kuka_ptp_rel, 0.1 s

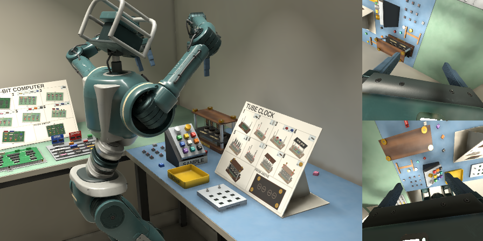R joints 130 -2 -98 67 -49 98 -111, 410 70 1159, 0 0 -100, 0 -100 0, 110. L joints 23 107 7 101 129 -103 26, 323 414 1148, 13 -30 -94, -9 94 -32, 110. Torso joints 341. Base. Camera -531 -1579 1512, 44 85 -28, 88 -47 -5

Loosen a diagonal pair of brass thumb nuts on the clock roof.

L: PTP_REL {A1 4.90, A2 -3.85, A3 -3.32, A4 0.69, A5 -0.56, A6 -0.34, A7 0.95}
